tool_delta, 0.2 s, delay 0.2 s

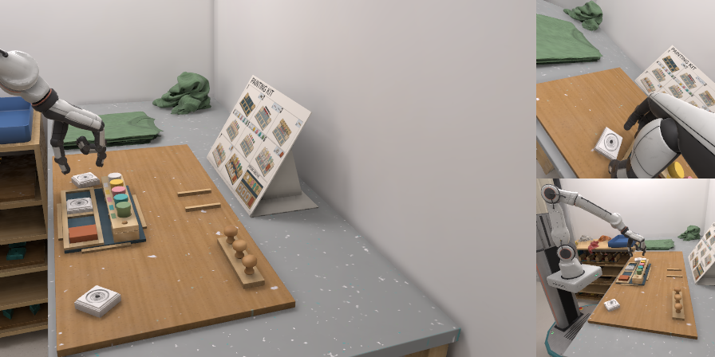R -472 537 1295, 1 100 -2, 78 0 62, 44, tips 22 21 177, 22 111 178, 9 62 105, -14 57 94, -30 56 85. Base. Camera 1416, 2 40 92, 100 -4 0

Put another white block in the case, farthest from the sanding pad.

R513505518500503498499t500500500i500500500m500500500r500500500l500500500 B500500500
